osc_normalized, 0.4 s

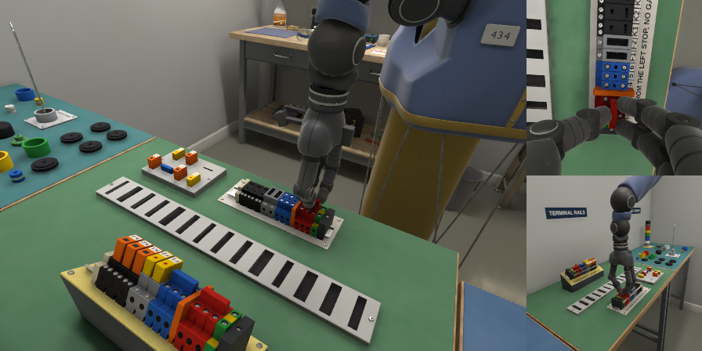R 528 -414 79, -2 2 -100, -95 31 2, 4, tips 0 -15 176, 15 12 177, -15 12 178. Camera 983 -429 418, -81 -15 -56, -21 98 5

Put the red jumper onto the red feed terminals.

[0.002, 0.000, -0.021, 0.000, 0.000, 0.001, 1.00, 0.000, 0.000, 0.000, 0.000, 0.000, 0.000, 0.000, 0.000, 0.000]
